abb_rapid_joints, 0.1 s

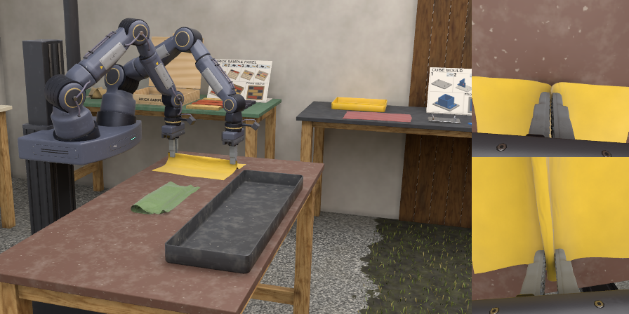R joints -61 70 -9 94 -5 33 66, 303 167 43, 0 0 -100, -9 -100 0, 11. L joints -12 62 -13 77 -12 43 10, 563 145 42, 0 -1 -100, -8 -100 1, 2. Torso joints 573. Base. Camera 1222 -1916 618, -29 92 -25, 95 30 1
T_ROB_R: MoveAbsJ [-60.7,69.9,-9.3,94.1,-4.9,33.0,65.7], vmax, fine, tool0;
T_ROB_R: g_MoveTo 11.1;
T_ROB_L: MoveAbsJ [-11.5,62.2,-12.9,77.4,-12.2,43.4,10.0], vmax, fine, tool0;
T_ROB_L: g_MoveTo 2.1;
Set_torso [573.2];
Set_base [0.0,0.0,0.0];

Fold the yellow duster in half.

T_ROB_R: MoveAbsJ [-61.0,68.7,-9.3,94.5,-4.8,33.8,65.6], vmax, fine, tool0;
T_ROB_R: g_MoveTo 5.3;
T_ROB_L: MoveAbsJ [-11.9,61.2,-12.9,77.7,-12.2,44.2,10.0], vmax, fine, tool0;
T_ROB_L: g_MoveTo 0.0;
